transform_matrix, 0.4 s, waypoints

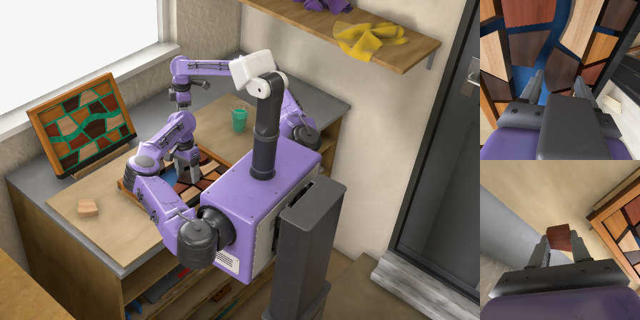R 630 -359 99, 0 0 -100, -79 62 0, 40. L 435 -157 54, -13 1 -99, -99 9 13, 63. Base. Camera -550 1019 1457, 42 -63 -65, -81 -59 5
right matrix: -0.618 -0.786 0.003 0.630 -0.786 0.618 0.004 -0.359 -0.004 0.000 -1.000 0.099; gripper: 0.040
left matrix: -0.091 -0.987 -0.131 0.435 -0.996 0.091 0.009 -0.157 0.003 0.131 -0.991 0.054; gripper: 0.063
base: 0.000 0.000 0.000

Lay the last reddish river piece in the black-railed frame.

right matrix: -0.470 -0.882 -0.001 0.619 -0.882 0.470 0.003 -0.333 -0.002 0.002 -1.000 0.099; gripper: 0.038
left matrix: -0.091 -0.987 -0.131 0.433 -0.996 0.091 0.010 -0.157 0.002 0.132 -0.991 0.059
base: 0.000 0.000 -0.001
